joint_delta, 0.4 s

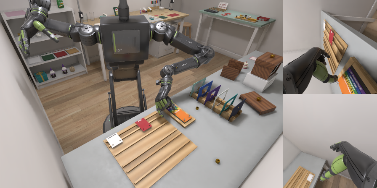R joints 66 112 -21 133 93 -73 109, 350 -366 409, 61 47 -64, 56 -83 -7, 96, tips 15 -12 123, 21 106 124, 4 106 125, -13 107 122, -28 104 102. L joints 56 57 -83 130 8 -58 12, 468 171 50, 66 34 -67, -46 89 0, 48, tips 15 -4 124, 15 -90 126, 6 -43 74, -10 -40 66, -22 -39 59. Torso joints 376. Base. Camera 1058 -84 683, -76 14 -63, 18 98 1

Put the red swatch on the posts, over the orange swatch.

R501500499500500501500500 L509303501431506374506499t500500500i500499500m500500500r500500500l500500500 B500500500
